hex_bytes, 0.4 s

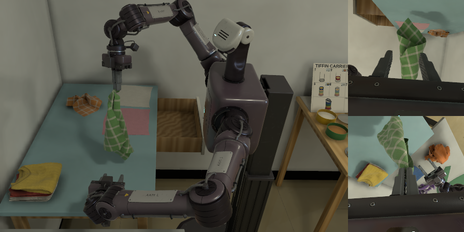R -187 595 1035, 1 95 -31, 79 -20 -58, 2. L -182 835 803, 4 34 94, -100 0 4, 49. Base. Camera 1868, 2 57 82, 100 -4 0

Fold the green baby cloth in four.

7E77F67FF8217E3868FFF7D67FE81A7B17FD7E08DE800800800
